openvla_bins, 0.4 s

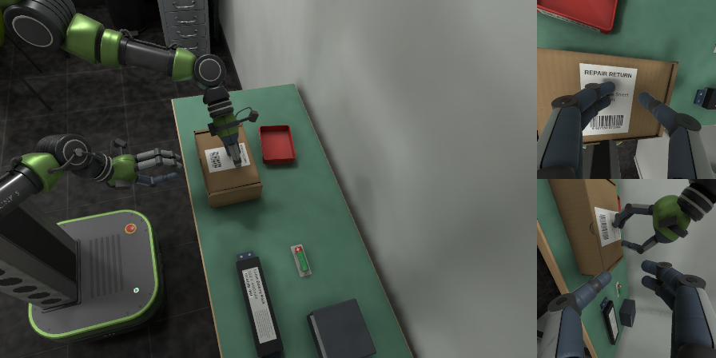R -230 -23 830, 88 -5 47, 37 -54 -75, 40, tips 0 -29 146, 12 28 147, -12 28 146. L -89 -59 931, 13 62 78, 30 72 -63, 33, tips 0 24 146, 12 -23 147, -12 -29 148. Base. Camera 876, 10 -51 -86

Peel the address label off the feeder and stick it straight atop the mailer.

127 129 124 128 128 128 80 128 128 128 128 128 128 128 128 128 110 131 124 128 128 128 78 128 128 128 128 128 128 128 131 127 128 128 128
